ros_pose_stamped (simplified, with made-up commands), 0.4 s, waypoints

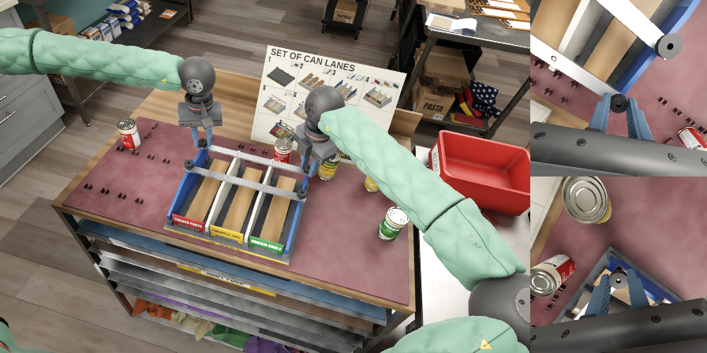R 798 -135 111, 0 0 -100, -44 -90 0, 25. L 728 164 112, 0 0 -100, -59 81 1, 24. Camera 190 -282 756, 60 27 -75, 48 -87 7
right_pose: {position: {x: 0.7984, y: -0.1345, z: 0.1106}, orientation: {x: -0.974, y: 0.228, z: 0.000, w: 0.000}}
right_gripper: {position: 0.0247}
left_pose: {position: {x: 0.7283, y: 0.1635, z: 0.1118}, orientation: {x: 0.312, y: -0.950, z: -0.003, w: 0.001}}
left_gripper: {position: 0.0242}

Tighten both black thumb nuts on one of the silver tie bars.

right_pose: {position: {x: 0.7987, y: -0.1343, z: 0.1100}, orientation: {x: -0.845, y: 0.535, z: 0.002, w: -0.001}}
right_gripper: {position: 0.0003}
left_pose: {position: {x: 0.7285, y: 0.1643, z: 0.1111}, orientation: {x: -0.056, y: -0.998, z: -0.001, w: -0.001}}
left_gripper: {position: 0.0000}
